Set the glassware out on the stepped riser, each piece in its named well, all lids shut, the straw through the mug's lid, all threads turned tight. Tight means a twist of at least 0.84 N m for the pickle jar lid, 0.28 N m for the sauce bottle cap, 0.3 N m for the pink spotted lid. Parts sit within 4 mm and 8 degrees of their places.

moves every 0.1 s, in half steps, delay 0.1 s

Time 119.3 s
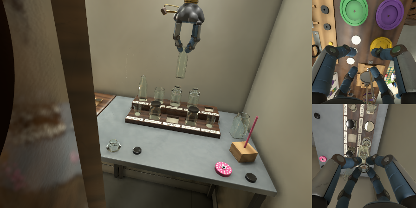C528 R542534455499600500576501565023t500479679i521500679m500521679r478500678e462462389 L379581428500600500565500424059t500539679i540500679m500461679r461500679e314501346

R621524485502510499500e586516536
R617530484502510499500e587516532
R601538487502508499500
R581546490502508499500
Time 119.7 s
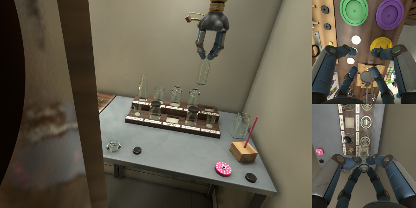C528 R568539453500600500581501559023t500479679i521500679m500521679r478500678e480465397 L379581428500600500565500424059t500539679i540500679m500461679r461500679e314500346

R558554491
R540562493501502497500
R521578495499502498500e530538496
R509592497e527544493
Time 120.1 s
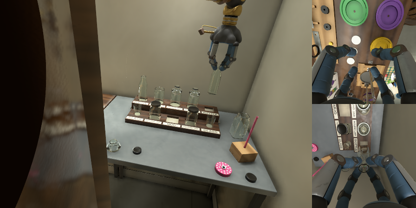C528 R582552451500600500583500556023t500479679i521500679m500521679r478500678e492472399 L379581428500600500565500424059t500539679i540500679m500461679r461500679e314500346

R501584497e516538490
R501562497e512532492
R501530497
hold
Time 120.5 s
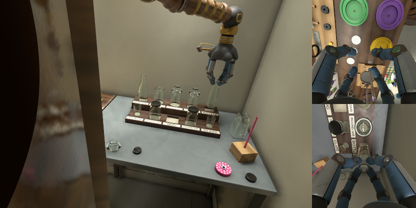C528 R583569451500600499583501556023t500479679i521500679m500521679r478500678e496479397 L379581428500600500565500424059t500539679i540500679m500461679r461500679e314501346

hold
hold
hold
hold
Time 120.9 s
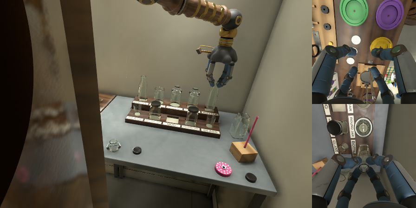C528 R583570451500600499583500556023t500479679i521500679m500521679r478500678e496480397 L379581428500600500565500424059t500539679i540500679m500461679r461500679e314501346

R501510497
R501522497
R501524497
R501518497503500501500
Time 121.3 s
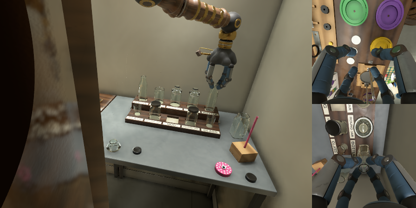C528 R583573451500600499583500556023t500479679i521500679m500521679r478500678e496482396 L379581428500600500565500424059t500539679i540500679m500461679r461500679e314501346

R501510497
hold
Rt500512494i483500491m499481489
hold
Rt500509495i487500493m500485492r513499493
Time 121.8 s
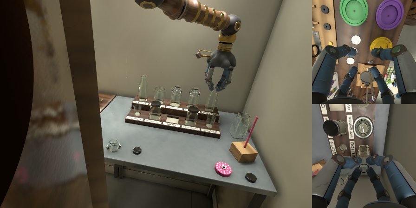C528 R583576451500600500583500556023t500479679i521499679m499521679r478500678e497483396 L379581428500600500565500424059t500539679i540500679m500461679r461500679e314501346

Rt500503499i495500498m500495498r504500498
R501498497t500499500i500501500m500501500r499500500
Rt500499500i501501500m500501500r499500500
Rt500498500i502500500m500502500r499500500
R501498497t500498499i502500499r498500499
R501492497t500495499i506500499m500506499r495500499
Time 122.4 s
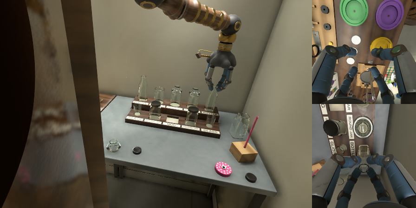C528 R583575451500600500583500556028t500476679i523500679m500524680r476500679e497483396 L379581428500600500565500424059t500539679i540500679m500461679r461500679e314501346

R503474495t500490500i511500500m500511499r489500500
R506458492t500485501i515500501m500515500r484500501e499476509
R513452483t500483501i518500501m500517501r482500501
R519458475t500488500i513500500m500513500r488500500
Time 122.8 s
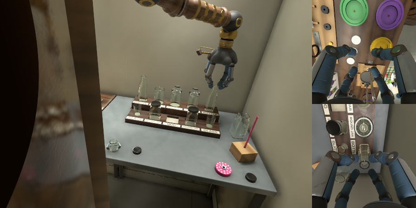C528 R583571450500600500583500556048t500466679i533500679m500533679r466500678e496480397 L379581428500600500565500424059t500539679i540500679m500461679r461500679e314501346

R529476461
R540492449
R549514437498498501500
R552530430e528522497
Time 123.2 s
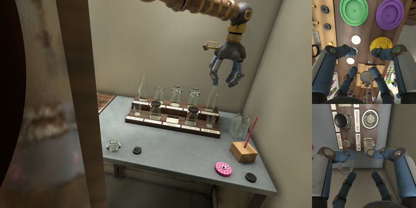C528 R589565443500600500583500556072t500454679i546500679m500546679r455500678e496479397 L379581428500600500565500424059t500539679i540500679m500461679r461500679e314501346

R556544422e534530493
R559552417e539536491
R556560422e540540489
R549562431500498500500e538540487
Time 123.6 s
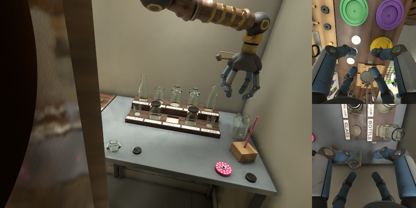C528 R601574427500600500583501556073t500454679i546500679m500546679r454500678e503485396 L379581428500600500565500424059t500539679i540500679m500461679r461500679e314500346

R533554453
R519544475
R507526489
hold
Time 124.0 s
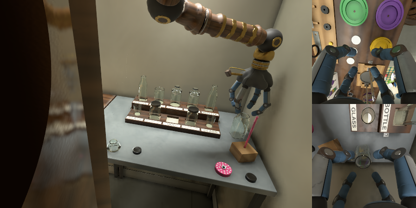C528 R608586416499600500582501557073t500454679i546500679m500546679r454500678e510493394 L379581428500600500566500424059t500539679i540500679m500461679r461500679e314501346

hold
hold
hold
hold
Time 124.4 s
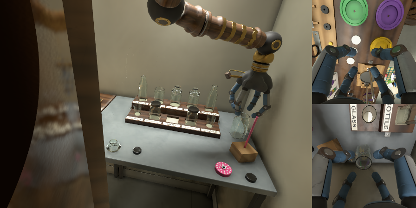C528 R608587416500600500582501557073t500454679i546500679m500546679r454500678e510493393 L379581428500600500565500424059t500539679i540500679m500461679r461500679e314501346

R501500497
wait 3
R505512496t500505500i495500500m500495500r504500500
R507526496
R506530494t500505500i495500500r504500500
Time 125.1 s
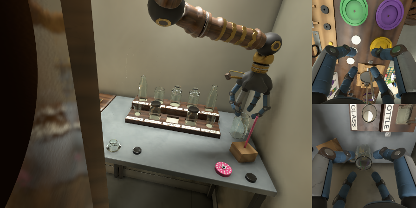C528 R609588416500600500582501557071t500455679i545500679m500545679r455500678e510494393 L379581428500600500565500424059t500539679i540500679m500461679r461500679e314501346

R505526496502500499500t500505500i495500500m500495500r504500500
R503518497t500505500i495500500m500495500r504500500
R501512497t500505500i495500500r504500500
Rt500505500i495500500m500495500r504500500
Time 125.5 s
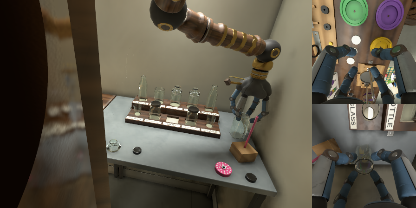C528 R610594416500600500582500557056t500463679i538500679m500538679r461500678e512497391 L379581428500600500565500424059t500539679i540500679m500461679r461500679e314501346

Rt500505500i495500500m500495500r504500500
Rt500505500i495500500m500495500r504500500
Rt500500499i495500500m500499500r504500500
R501500497i500500499m501500500r504500501
R501498497t500505498i495500498m501495498r503500499
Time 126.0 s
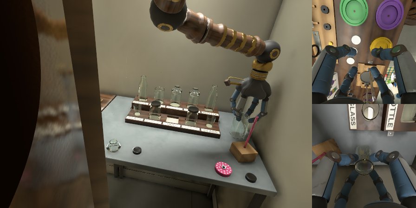C528 R609594416500600500582500557049t500466679i533500680m499535679r465500679e512497391 L379581428500600500565500424059t500539679i540500679m500461679r461500679e314501346

R499482498t500511496i487500494m500486494r511500495e500488506
R497464499t500516494i478500490m500479490r518499490e493478511
R490444501500502500500t500516493i476500489m500476489r521499490e481472513
R478430503t500516493i477500489r520499490e471470514
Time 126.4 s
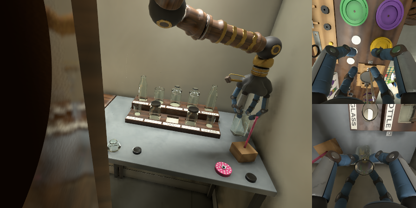C528 R609591416500600500582500557046t500468679i532500679m500534679r467501678e511495392 L379581428500600500565500424059t500539679i540500679m500461679r461500679e314500346

R462426506500502500500e458468512
R445432512500504500500m501478490e446468508
R427438516498506501500e431466502
R412442519498508501500e418466496
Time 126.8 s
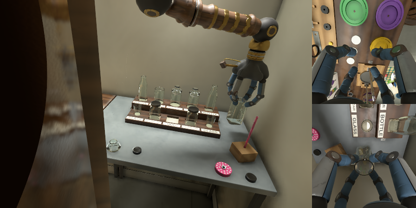C528 R599575418500600501584499555045t500469679i532500679m499533678r467500678e501488395 L379581428500600500566500424059t500539679i540500679m500461679r461500679e314501346

R398448524498508501500e410466490
R390454524498508501500e408468483
R390460524499508503500e410468477
R394466523501508502500e418470475
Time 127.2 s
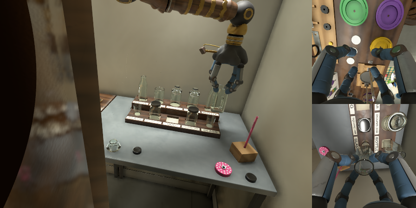C528 R579565423501600500587499550045t500469679i532500679m500533678r467500678e480481392 L379581428500600500565500424059t500539679i540500679m500461679r461500679e314501346

R400476523501508502500e425474472
R408486520498508501500e435478471
R415496518498508501500e444482472
R422506518501506502500
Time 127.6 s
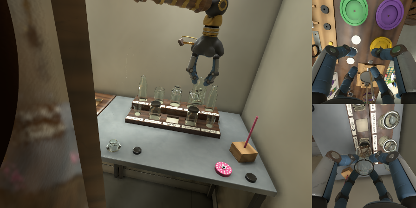C528 R554560428501600500590499544045t500469679i532500679m500533678r467500678e463475385 L379581428500600500565500424059t500539679i540500679m500461679r461500679e314500346

R433518514501504502500
R443528513499504503500
R453542510499504503500
R458556508500504500500
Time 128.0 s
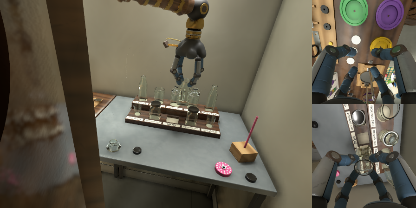C528 R540565432500600500591500540045t500469679i532500679m500533678r467500678e453475379 L379581428500600500566500424059t500539679i540500679m500461679r461500679e314501347

R470568504e494528483
R478576503e505530490
R488570502e510532492
R496556499e511528494
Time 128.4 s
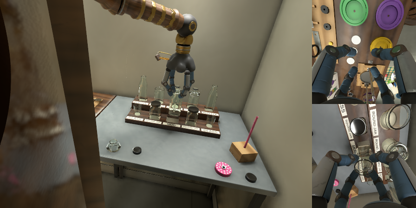C528 R533581434500600499592500539045t500469679i532500679m500533678r467500678e452481375 L379581428500600500565500424059t500539679i540500679m500461679r461500679e314500347

R501530497
R501506497
hold
hold
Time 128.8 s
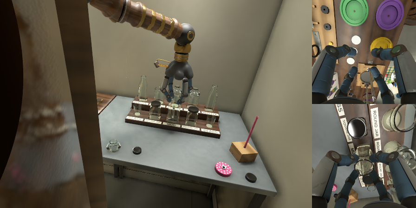C528 R533587434500600499592500539045t500469679i532500679m500533678r467500678e453485374 L379581428500600500565500424059t500539679i540500679m500461679r461500679e314501347

hold
hold
R501510497
R501520496
R501522496
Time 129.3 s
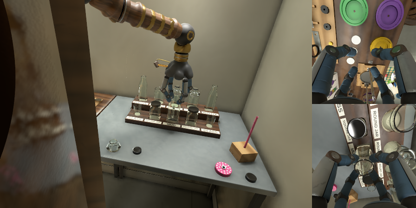C528 R533587434500600500592500539045t500469679i532500679m500533678r467500678e453485374 L379581428500600500565500424059t500539679i540500679m500461679r461500679e314501347

R501518497
R501510497
hold
hold
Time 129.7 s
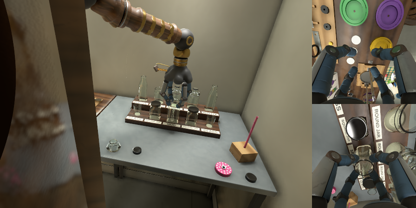C528 R533591433500600500592500539045t500469679i532500679m500533678r467500678e454487374 L379581428500600500565500424059t500539679i540500679m500461679r461500679e314500347

Rt500511495i483499492m500483493r516500493
Rt500504499i494500498m500494498r505500498
Rt500499500i501500500m500501500r499500500
R502498499t500499500i501500500m500501500r499500500
Rt500498500i502500500m500501500r499500500
R501494497t500498500i502500500m500502500r498500500
R498476494t500494500i505500500m500505500r495500500
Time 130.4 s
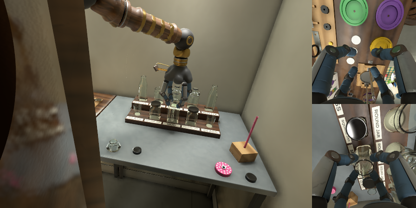C528 R533591434500600500592500539050t500467679i534500679m499536679r465501679e454487374 L379581428500600500565500424059t500539679i540500679m500461679r461500679e314501347

R493456492r495499500
R481452481m501503500r497499500e472472492
R469460470m501500500r500499500e465474482
R454476458500498500500r501500500e455482467
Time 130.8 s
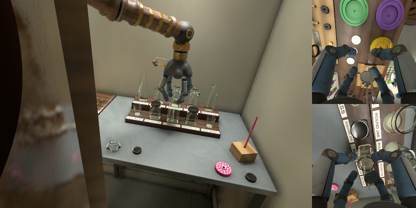C528 R530584432500600500592500539060t500461679i538500679m499540679r460500679e450483372 L379581428500600500565500424059t500539679i540500679m500461679r461500679e314501347

R442492448500496500500
R430510437500496500500
R423522433498496501500
R419534428498496501500
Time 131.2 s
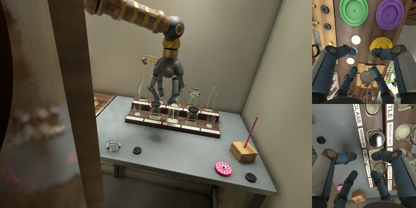C528 R518582421500600501591499541059t500461679i539500679m500540679r461500679e438481361 L379581428500600500565500424059t500539679i540500679m500461679r461500679e314500347

R416542425498494501500e447502419
R415546423498494501500e450500415
R414544426501496502500e454496414
R414544426501496502500
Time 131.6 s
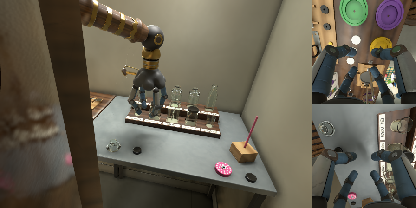C528 R499590405500600500589500545059t500461679i539500679m500540679r461500679e426482342 L379581428500600500565500424059t500539679i540500679m500461679r461500679e314501347

R414544426498494501500
R416544427498494501500
R421540429500496500500
R439532443500496500500
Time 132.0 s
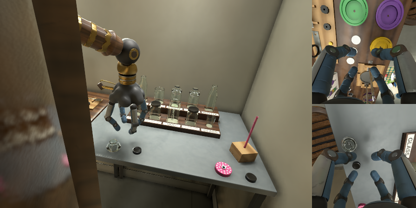C528 R480600390500600500588500548059t500461679i539500679m500540679r461500679e418481322 L379581428500600500565500424059t500539679i540500679m500461679r461500679e314500347

R455522460
R478512480
hold
R502498499
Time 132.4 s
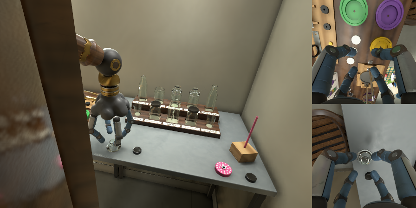C528 R470606380500600500587499550059t500461679i539500679m500539679r461500679e415480311 L379581428500600500565500424059t500539679i540500679m500461679r461500679e314500347

hold
hold
hold
R502512499t500506500i495500500m500495500r505500500
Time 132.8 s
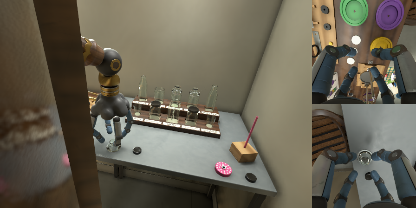C528 R470606381500600500587500550059t500461679i539500679m500539679r461500679e415480311 L379581428500600500565500424059t500539679i540500679m500461679r461500679e314501347

R503526503
R503530503t500506500i494500500m500494500r505500500
R503526501t500506500i494500500m500494500r505500500
R501518497t500505500i494500500m500494500r505500500
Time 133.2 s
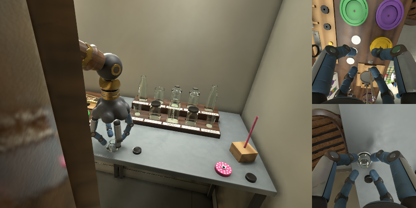C528 R470609381500600500587500549050t500466679i535500679m500536679r465500679e416483312 L379581428500600500565500424059t500539679i540500679m500461679r461500679e314501347

R501510497t500506500i494500500m500494500r505500500
R499504498t500506500i494500500m500494500r505500500
Rt500506500i494500500m500494500r505500500
Rt500506500i494500500m500494500r505500500
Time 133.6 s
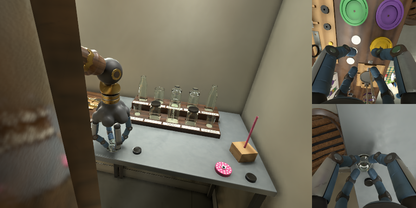C528 R470613381500600500587500550035t500474679i527500679m500528679r471500679e417485313 L379581428500600500565500424059t500539679i540500679m500461679r461500679e314500347

Rt500506500i494500500m500494500r505500500
Rt500500499i498500499m500499499r505500500
Rt500505498i494500497m500493497r504500498
Rt500511494i486500492m500485492r512500493
R502498499t500516492i478500488m500477488r519500489
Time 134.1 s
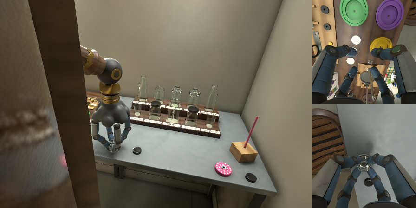C528 R469613381500600500587500550029t500477680i523500680m500525680r476500680e417485313 L379581428500600500565500424059t500539679i540500679m500461679r461500679e314500347

R504482499t500517491i476499487m500475486r522500488
R506464504t500514492i480499489m500479488r518500490
R515450527m501479489
R530444553
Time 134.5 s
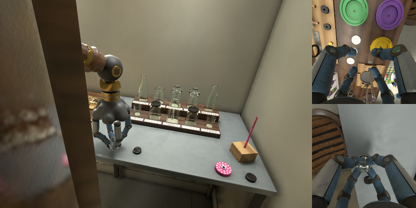C528 R470610382500600500587500550026t500479679i522500679m500524679r476500678e416483313 L379581428500600500565500424059t500539679i540500679m500461679r461500679e314500347

R547446577t500515492i480499489m501478488r519500490
R556452591t500517491i477499487m501476486r521500488e523490594
R558454599
R557454599m501476487
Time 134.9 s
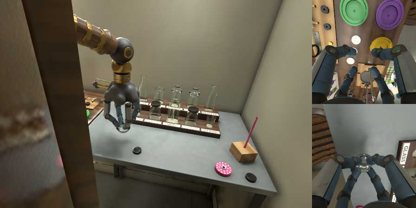C528 R479598398500600500587500550026t500479679i522500679m500524679r477500678e419480327 L379581428500600500565500424059t500539679i540500679m500461679r461500679e314501347

R557454599
R556454597
R558454597e550488591
R558454599e554484592
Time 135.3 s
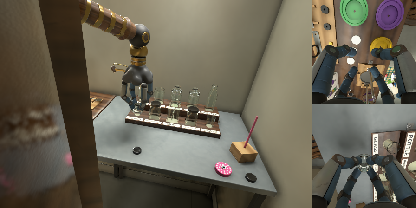C528 R490588420500600499587500550025t500479679i522500679m500524679r477500678e427479347 L379581428500600500566500424059t500539679i540500679m500461679r461500679e314500347

R557454601e559484588
R557454599e564486584
R556456597e566486577
R555460593e572488575
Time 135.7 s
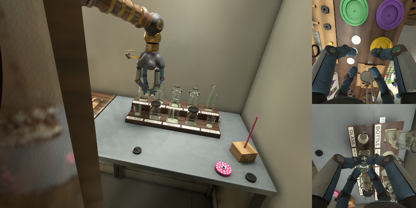C528 R501580440500600499587500550025t500479679i522500679m500524679r477500678e440475366 L379581428500600500566500424059t500539679i540500679m500461679r461500679e314500347

R549476583e570492565
R541494564
R527516542
R513528521
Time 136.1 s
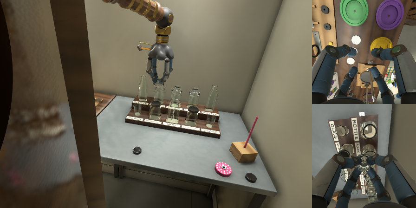C528 R513574461500600499587500550025t500479679i522500679m500524679r477500678e454473380 L379581428500600500565500424059t500539679i540500679m500461679r461500679e314500346

R504522505
hold
hold
hold
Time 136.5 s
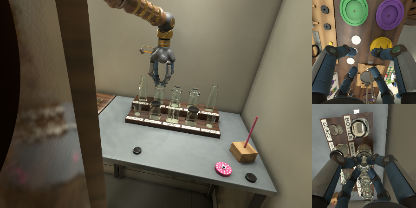C528 R515578464500600499587500550025t500479679i522500679m500524679r477500678e458476382 L379581428500600500565500424059t500539679i540500679m500461679r461500679e314500346

R501504497t500519489i473500484m501472483r525500485
R501512497t500527483i463500475m501462474r535500477
R501516497t500528482i462500473m501460472r536500475
R501518497
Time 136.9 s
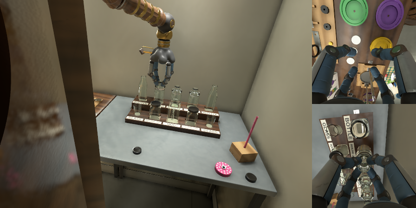C528 R515579464500600500587500550025t500479679i522500679m500523679r477500678e458477382 L379581428500600500565500424059t500539679i540500679m500461679r461500679e314500346

R501518496i462499473r536500475
R501520496
R501528496
R501534496e517516507
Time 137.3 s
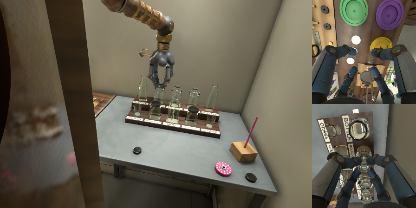C528 R515582464500600500587499549025t500479678i521501678m500523679r477500678e459478381 L379581428500600500565500424059t500539679i540500679m500461679r461500679e314500347

R503534495e515512506
R503532495
R501520496
R501506496
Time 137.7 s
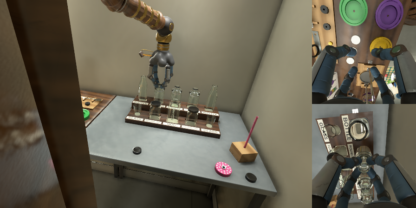C528 R515582464501600501587499549025t500479679i521500678m500523679r477500677e460478382 L379581427500600500565500424059t500539679i540500679m500461679r461500679e314500347

R503498495
R502492493
R502492493
R503492495t500524485i466500478m500465477r531500480
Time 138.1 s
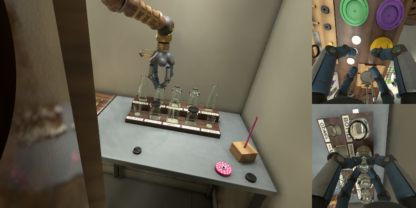C528 R515582464500600500587500550025t500479679i521500678m500523679r477500677e459478382 L379581428500600500565500424059t500539679i540500679m500461679r461500679e314501347

hold
Rt500525484i465499476m500463476r533500478
Rt500521488i471499482m500470482r527500484
Rt500523486i468499479m500467479r530500481
R501500497t500517491i475499486m500474486r522500488
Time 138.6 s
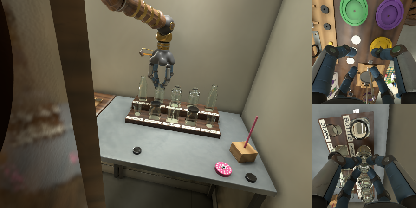C528 R515581464500600500587500550025t500479679i521501679m500523679r477500678e458478382 L379581428500600500566500424059t500539679i540500679m500461679r461500679e314500346

R501506497i477499487m501476487r521500489
R501506497t500514493i481499489m501479489r517500491
Ri481499490m501480489
R503504497i480499489m501479488r518500490
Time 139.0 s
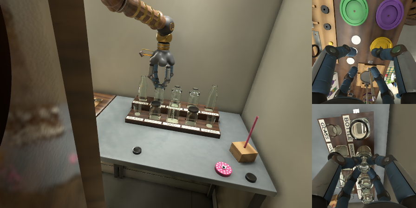C528 R515582464500600500587500550026t500479679i522501679m500524679r477500678e459478382 L379581428500600500565500424059t500539679i540500679m500461679r461500679e314500346

Rt500515492i479499489m501478488r519500490
hold
Rt500508496i489500495m500489495r510500495
R501502497t500501500i499500500m500500501r501500500
Rt500499500i501500500m500501500r499500500
Rt500498500i502500500m500501500r499500500
Rt500498499i502500499m500502499r498500499
Rt500498499i503500499m500502499r498500499
